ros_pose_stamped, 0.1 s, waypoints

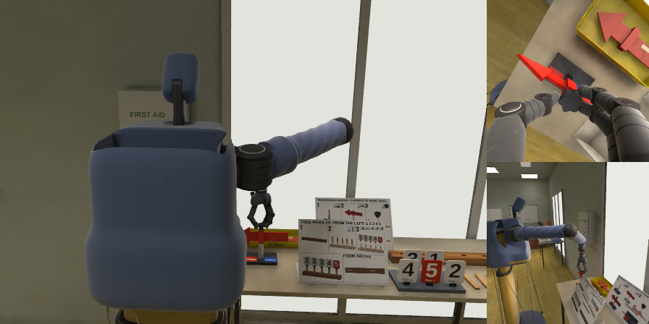R 729 -270 204, 1 0 -100, 54 -84 1, 29, tips 0 -25 176, 15 25 177, -15 27 178. Base. Camera -1218 -273 1040, 97 5 -25, 5 -100 1
pose: {position: {x: 0.7286, y: -0.2696, z: 0.2042}, orientation: {x: 0.960, y: 0.280, z: 0.004, w: 0.002}}
gripper: {position: 0.0288}
thumb: {thumb_x: 0.0000, thumb_y: -0.0249, thumb_z: 0.1764}
index: {index_x: 0.0152, index_y: 0.0253, index_z: 0.1773}
middle: {middle_x: -0.0152, middle_y: 0.0274, middle_z: 0.1775}
base: {forward: 0.0000, left: 0.0000, turn_left: 0.000}

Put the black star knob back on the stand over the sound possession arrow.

pose: {position: {x: 0.7293, y: -0.2700, z: 0.2041}, orientation: {x: 1.000, y: -0.017, z: 0.002, w: 0.002}}
gripper: {position: 0.0140}
thumb: {thumb_x: 0.0000, thumb_y: -0.0114, thumb_z: 0.1719}
index: {index_x: 0.0152, index_y: 0.0158, index_z: 0.1742}
middle: {middle_x: -0.0152, middle_y: 0.0146, middle_z: 0.1738}
base: {forward: -0.0003, left: -0.0002, turn_left: 0.000}
